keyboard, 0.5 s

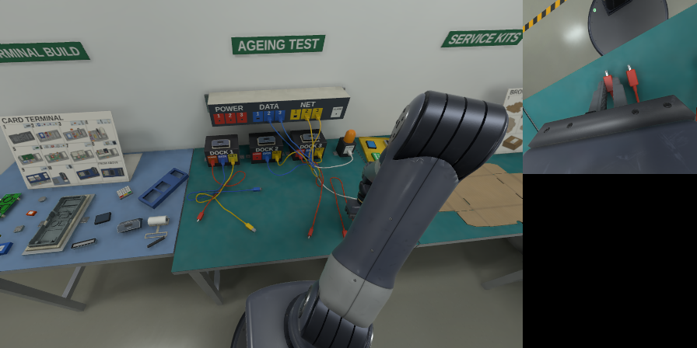R 332 634 315, -3 94 -35, -100 0 9, 13. Base. Head -6 47. Camera 654, 0 73 68, 100 0 0

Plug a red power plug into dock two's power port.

> d51 r65 q1 x13
